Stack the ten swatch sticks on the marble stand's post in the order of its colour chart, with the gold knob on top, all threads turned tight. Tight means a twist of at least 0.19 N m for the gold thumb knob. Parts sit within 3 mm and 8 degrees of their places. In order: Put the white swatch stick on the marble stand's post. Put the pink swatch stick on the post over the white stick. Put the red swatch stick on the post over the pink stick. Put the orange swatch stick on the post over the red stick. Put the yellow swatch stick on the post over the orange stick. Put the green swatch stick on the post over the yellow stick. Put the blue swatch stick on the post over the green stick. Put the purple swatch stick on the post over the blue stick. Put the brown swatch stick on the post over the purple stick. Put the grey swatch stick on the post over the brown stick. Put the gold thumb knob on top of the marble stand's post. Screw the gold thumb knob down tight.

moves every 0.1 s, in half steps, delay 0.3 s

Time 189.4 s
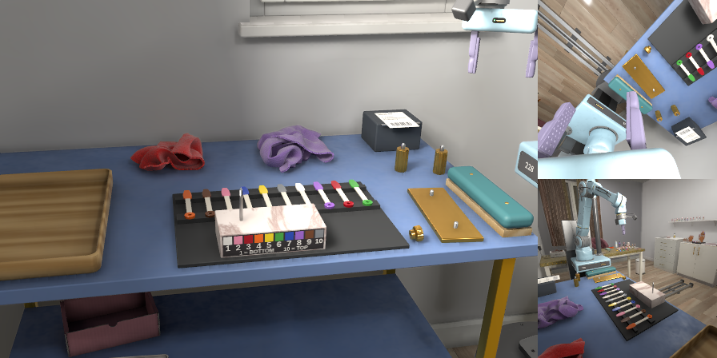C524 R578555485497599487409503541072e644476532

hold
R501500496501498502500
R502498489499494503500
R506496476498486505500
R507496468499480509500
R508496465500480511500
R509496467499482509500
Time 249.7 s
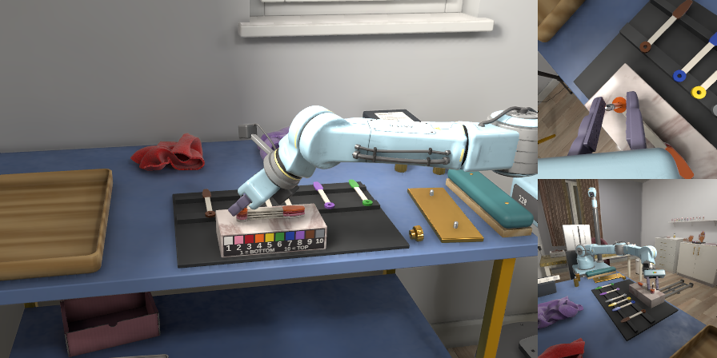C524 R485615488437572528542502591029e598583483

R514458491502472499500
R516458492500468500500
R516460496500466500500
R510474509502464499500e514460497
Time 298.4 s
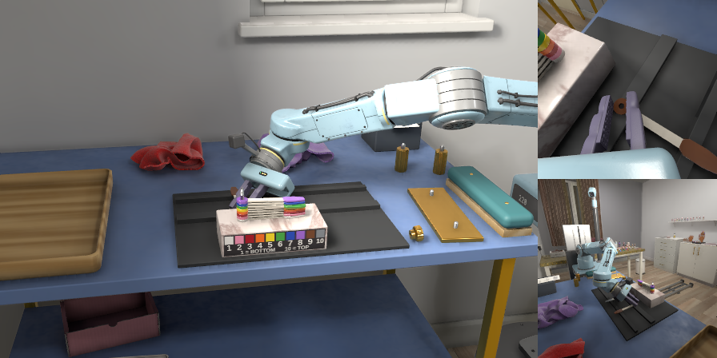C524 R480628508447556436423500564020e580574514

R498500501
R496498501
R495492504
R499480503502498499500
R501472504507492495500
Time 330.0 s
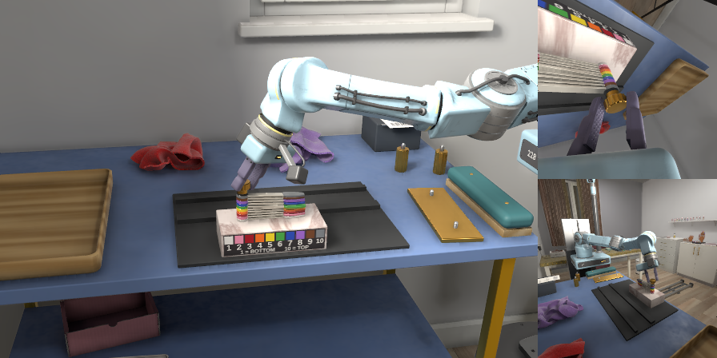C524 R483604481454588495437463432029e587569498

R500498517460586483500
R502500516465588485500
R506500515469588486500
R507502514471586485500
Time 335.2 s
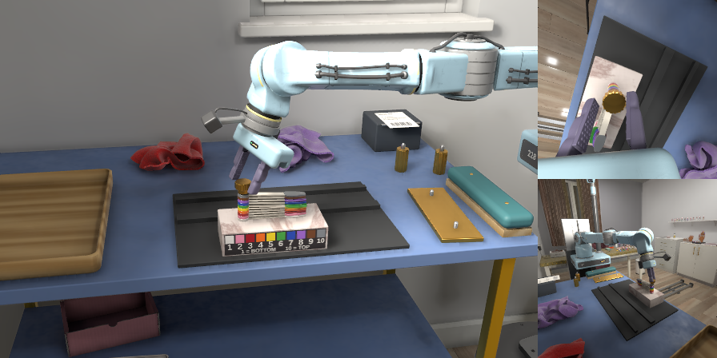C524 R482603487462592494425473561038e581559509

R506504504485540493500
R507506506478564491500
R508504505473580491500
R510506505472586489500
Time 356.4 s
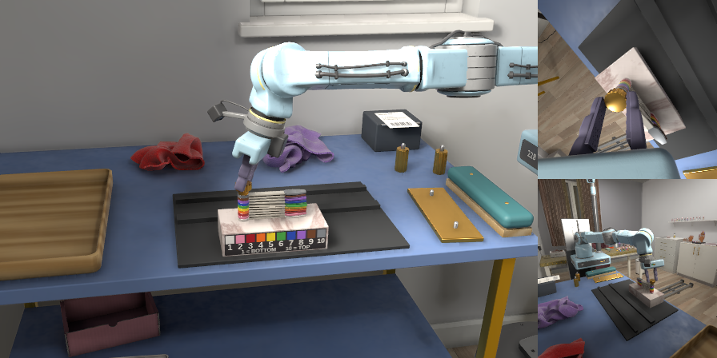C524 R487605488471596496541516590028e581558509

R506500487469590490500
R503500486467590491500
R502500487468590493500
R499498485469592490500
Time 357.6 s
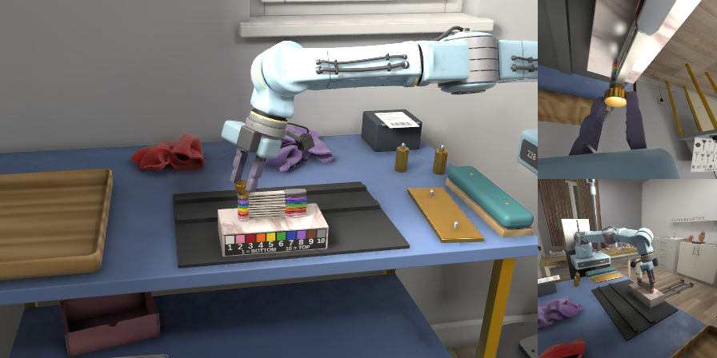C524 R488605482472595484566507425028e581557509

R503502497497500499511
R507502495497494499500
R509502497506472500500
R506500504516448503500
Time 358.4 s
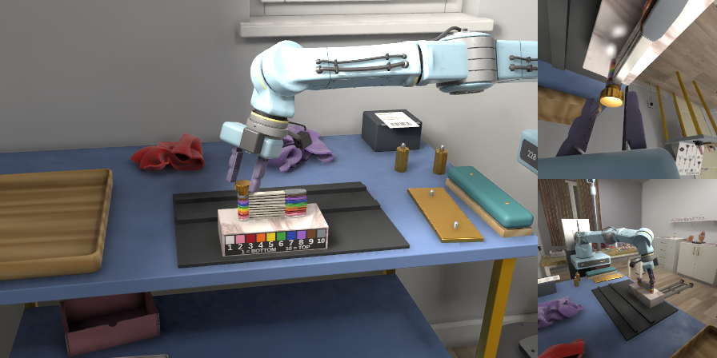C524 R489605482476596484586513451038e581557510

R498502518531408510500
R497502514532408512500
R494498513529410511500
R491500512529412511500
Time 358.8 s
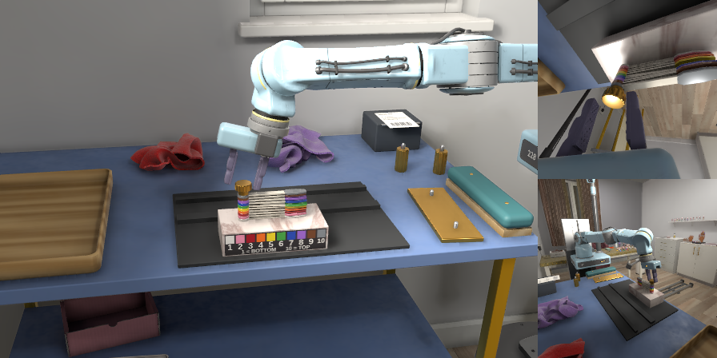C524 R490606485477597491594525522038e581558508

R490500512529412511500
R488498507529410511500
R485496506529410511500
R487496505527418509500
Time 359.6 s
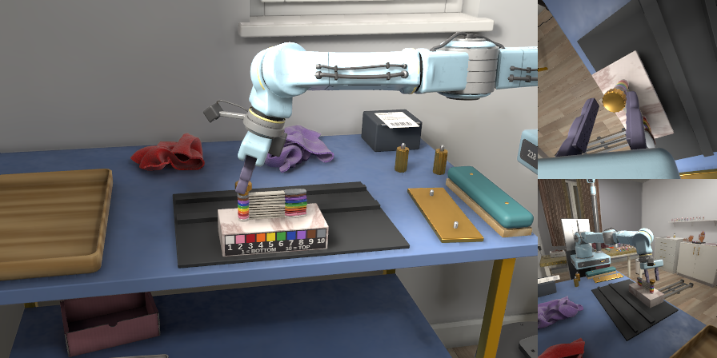C524 R485605489468595497500503600038e581559508

R506504498483544495500
R509504497476566492500
R511504496471580491500
R512504493471588489500
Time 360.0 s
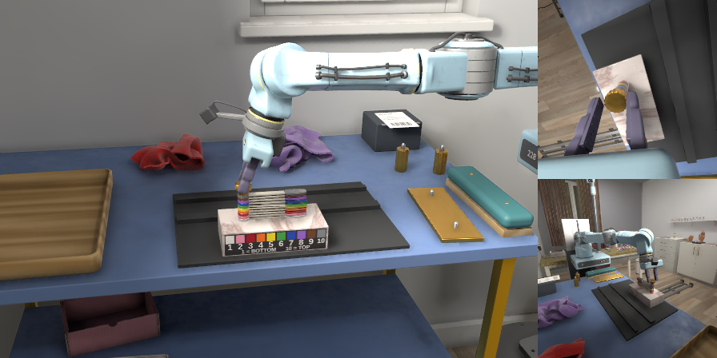C524 R485605488469595496506506600027e581559509

R512502491468590488500
R509502490467590491500
R506500487469590490500
R506500487469590490500
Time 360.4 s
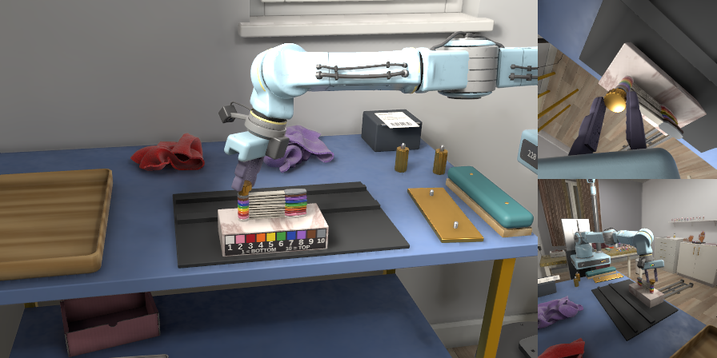C524 R488606487473596494564522574028e581558508

R503500486467592491500
R501498485467594491500
R499498485468592488500
R497498486468594488500
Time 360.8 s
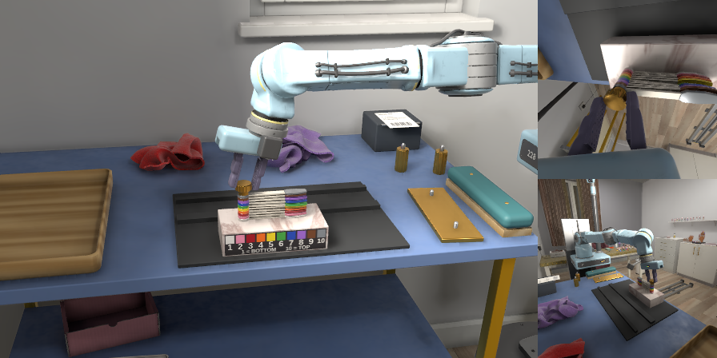C524 R489606485475596490596526511029e581558508

R495498487471588489500
R495498491475576490500
R496500495483554494500
R499502496490526497500
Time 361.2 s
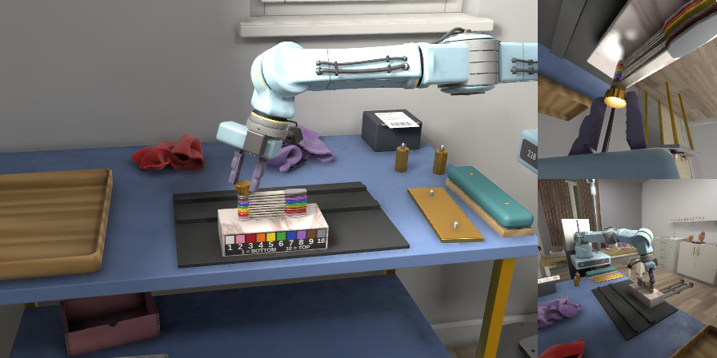C524 R488605482474595485581513443028e581557508

hold
hold
R503502497499498496511
R505500496499494496500
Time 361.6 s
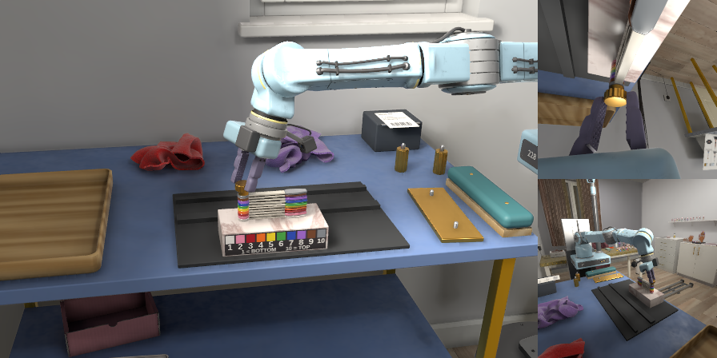C524 R487605482472595484564506424027e581557508

R506500500504472501500
R508500504513448506500
R507502508519432512500
R506502511520424514500
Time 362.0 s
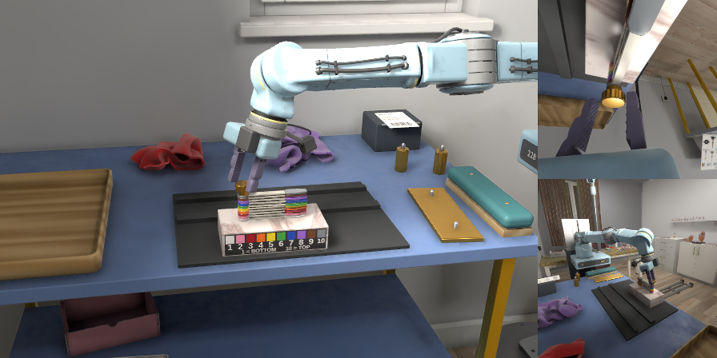C524 R488605481474595482571506430038e581557509

R506502511523418515500e513502476
R501504515521418518500e511508477
R500504513521418518500
R497502514522418520500
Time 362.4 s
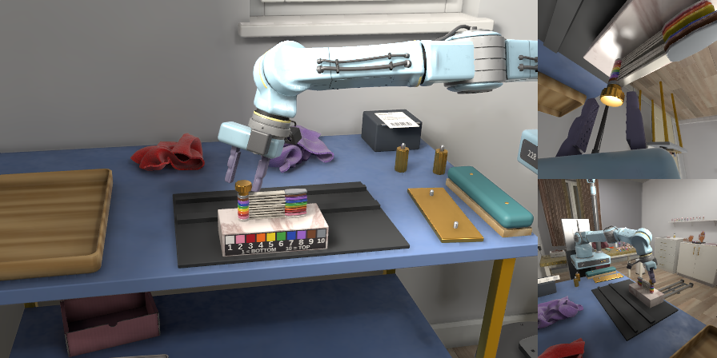C524 R490606483474595483595522479038e583556504

R495502515522416520500
R493502511522414520500
R491500510521416522500
R490500508519416523500
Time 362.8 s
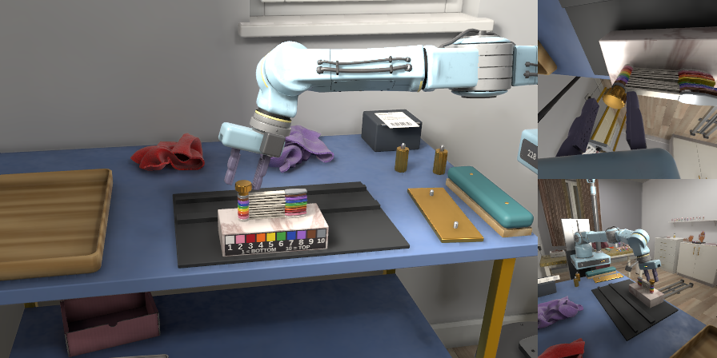C524 R489606486472594481584533542038e585556501

R488500507521414522500
R486498507522412524500e489512517
R485498506520408527500
R485498501520406527500
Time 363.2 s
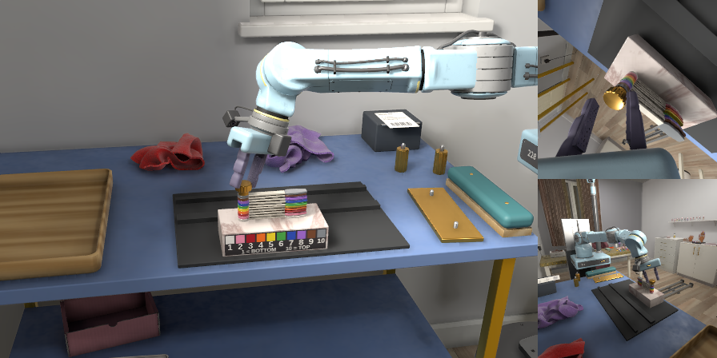C524 R487606488470593477536533587038e584557503

R484496497521402528500
R485496495521402528500
R488496491518414525500
R491498493515430522500
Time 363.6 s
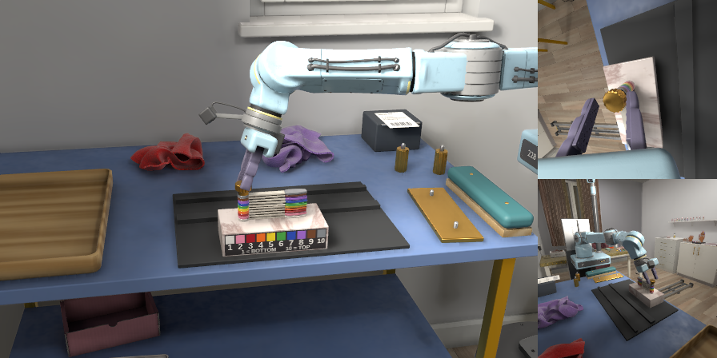C524 R484606488469590470464518592038e581559509

R496498495509458514500
hold
R500500500500498500500
hold
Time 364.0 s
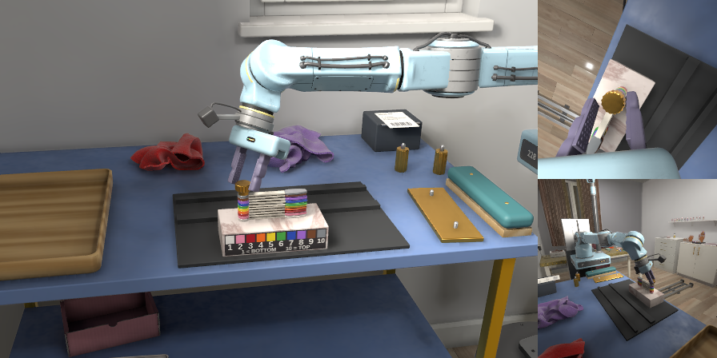C524 R482605487472589465422500563038e577561519

hold
R504500501
R506502500502500499481
hold
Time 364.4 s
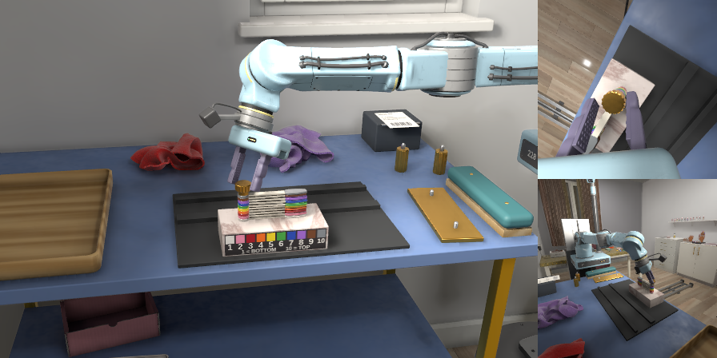C524 R482605487472589465422500562038e576561520

hold
hold
R500500500
hold
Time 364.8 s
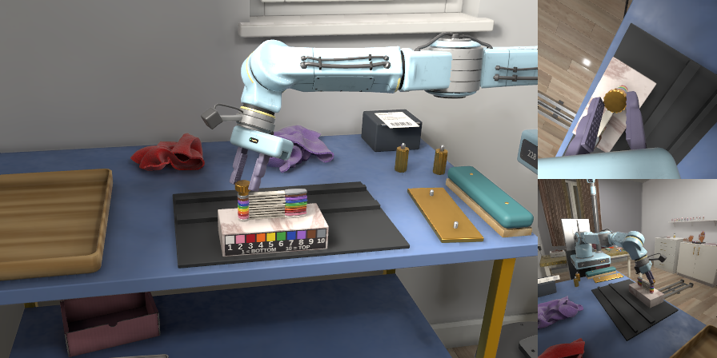C524 R483605487472590465421500562027e578560516

R501500502500504500500
R501504502500516500490
R501506504500530500500
R504506505500540500500
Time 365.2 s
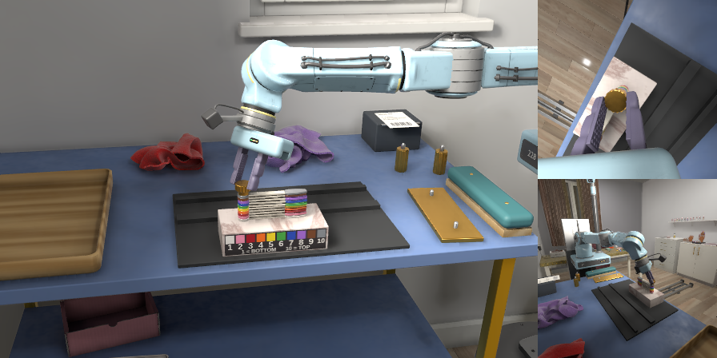C524 R483605486472590465422500563026e578560515

R504506505500542500500
R503506503500528500500
hold
hold
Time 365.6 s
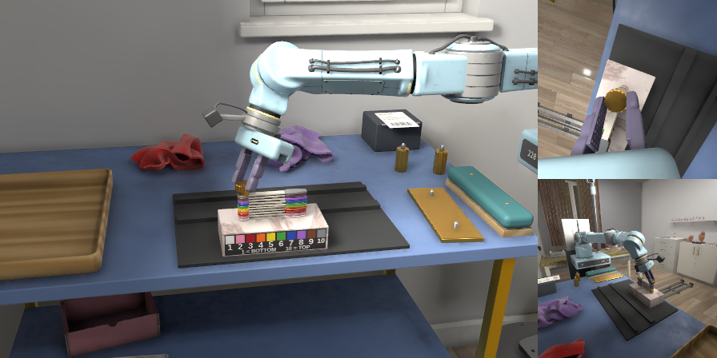C524 R484605487464589474441500581026e583560503

R501506502500516500500e510510486
R503506503500530500500
R503506503500536500500
R503506503500536500500
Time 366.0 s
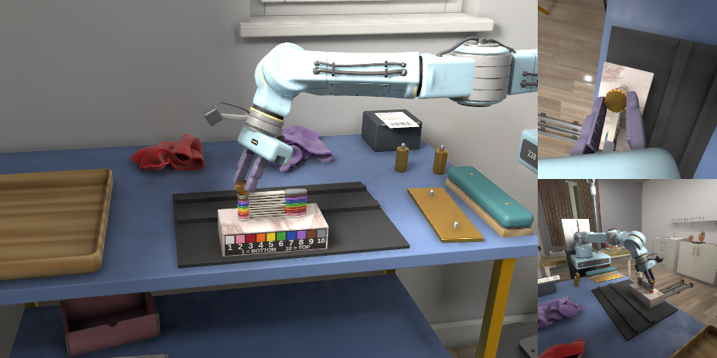C524 R484605487461589477449500586026e585560501

R503506501500522500500
R501506502500508500500
hold
hold
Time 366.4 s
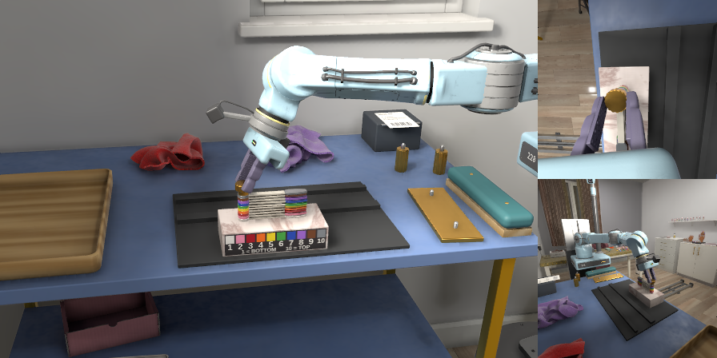C524 R484605488457589486469500595026e588561496

R503506501499516498500
R504506501499532498500
R505506502499538498500
R504506501499534498500
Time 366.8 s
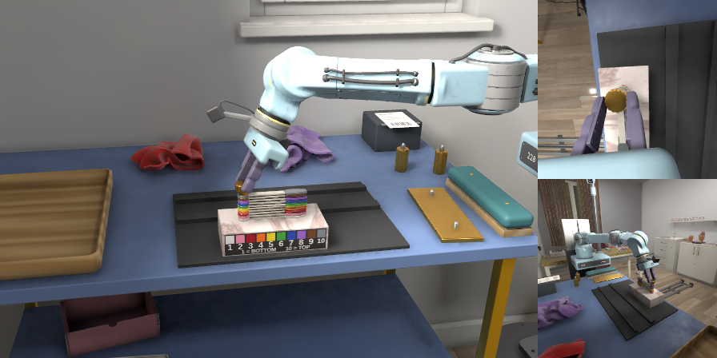C524 R485605488456589488474500597026e588561495

R503506501500522500500
hold
hold
R503506501499516498500
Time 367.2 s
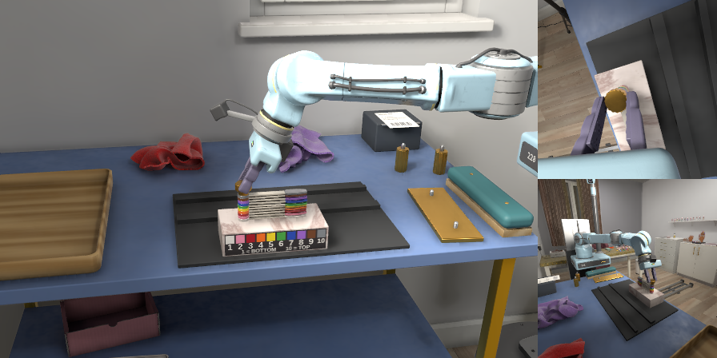C524 R485605488455589499497500600026e590562493

R504506501499530498500
R504506501499534498500
R504506501499532498500
R503506501499520498500
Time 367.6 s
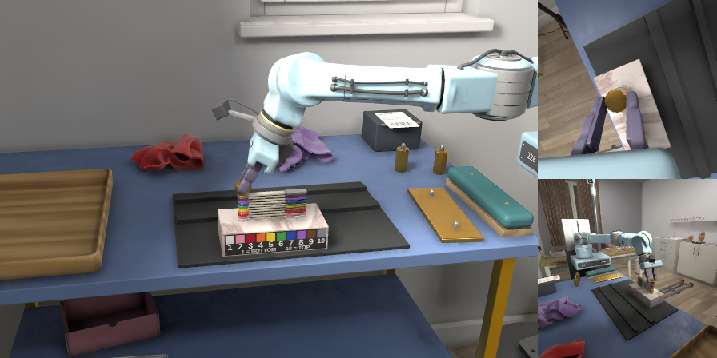C524 R486605488455589504508500600026e590563493

R502506499499508498500
hold
hold
R502506499499516498500
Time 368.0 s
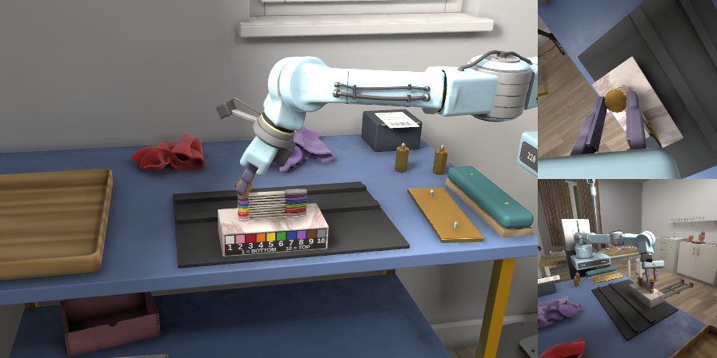C524 R486605488456589510523500597026e589563494

R504506501500530500500
R504506501500534500500
R504506499499532498500
R504506499499520498500
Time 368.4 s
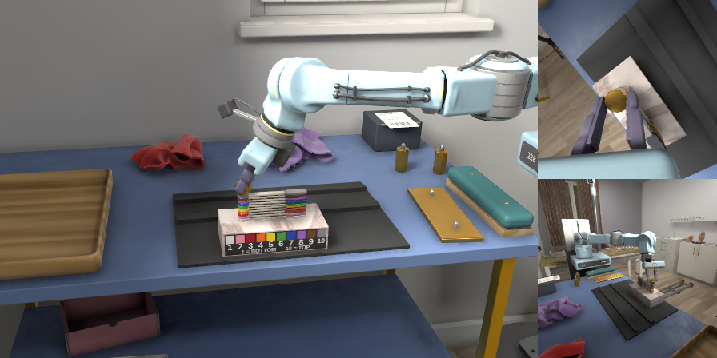C524 R487605488457589515534500594026e588563495

hold
hold
R503502503500500500512
R504498505499498498500
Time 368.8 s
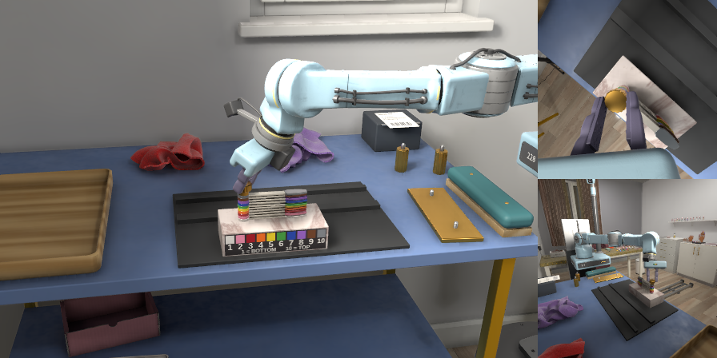C524 R487605488460589521547500588026e586563499

R500496506499480498500
R496494506500460500500
R494498502500446500500e519504472
R490498502500438500500
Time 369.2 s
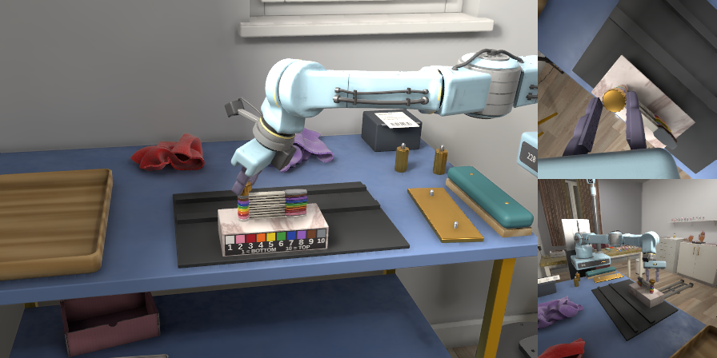C524 R487605489460590519542500591038e587563496

R487500500500432500500
R489502498500428500500
R489500498500424500500
R488502496500418500500
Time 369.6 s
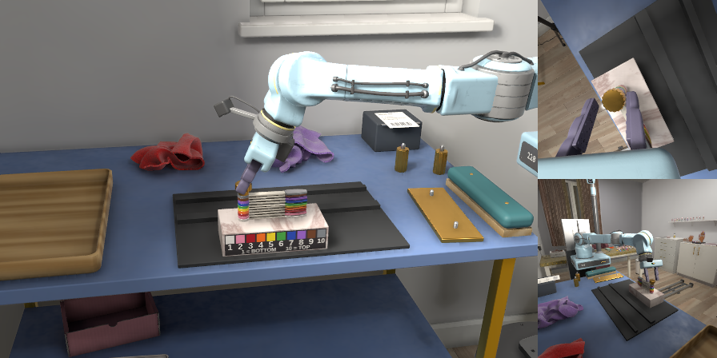C524 R485605489456590500499500600038e589562493

R490502495500414500500
R492500495500430500500
R494500496499450498500
R496502495499462498500
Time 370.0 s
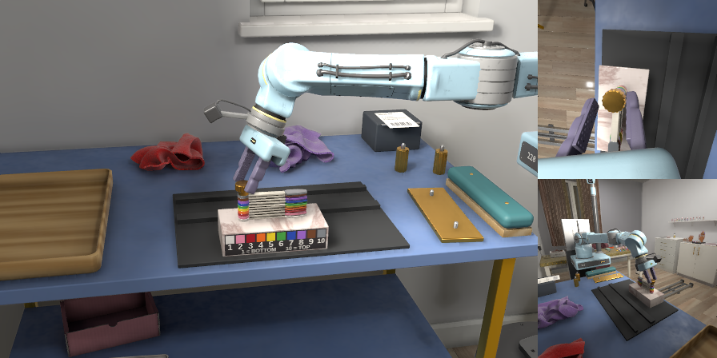C524 R483605488463589475443500582038e583560504

R498502501500478500500
hold
R502498495
hold
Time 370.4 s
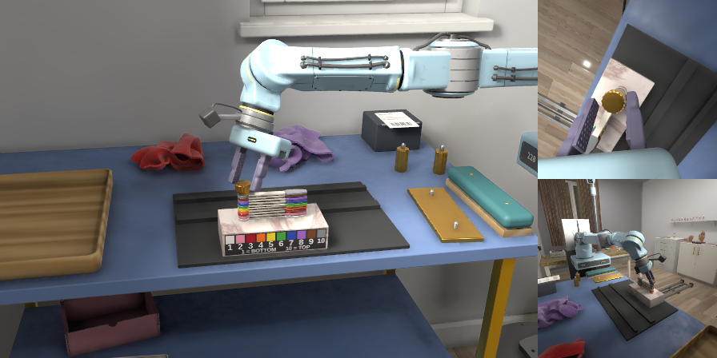C524 R482605488472590465422500562038e577561520

hold
hold
R501502497
R505502496500500500480
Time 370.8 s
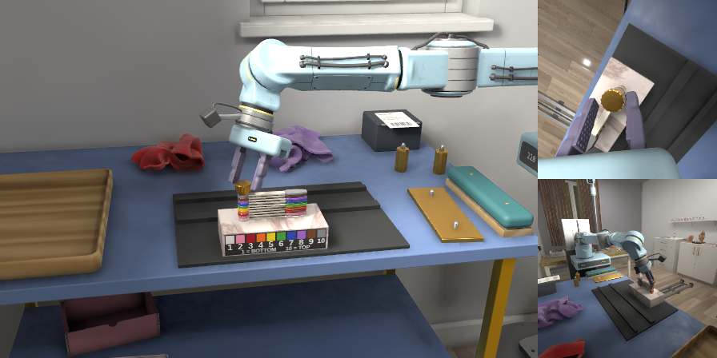C524 R482605487472589465422500562038e577561519

hold
hold
hold
hold
hold
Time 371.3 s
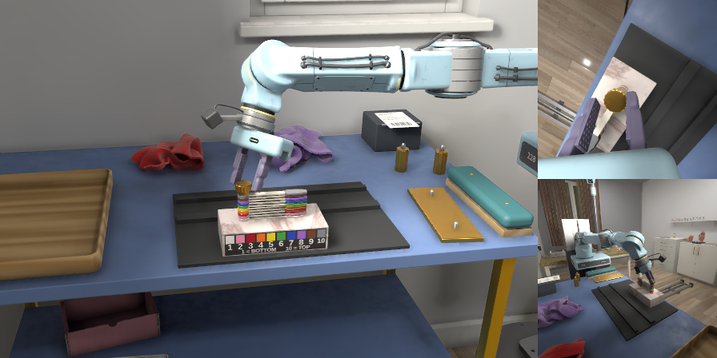C524 R483605487472589465422500562027e578561516

R498502501500502500500
R499504503500516500500
R501508504500532500500
R501508504500542500500e530504436
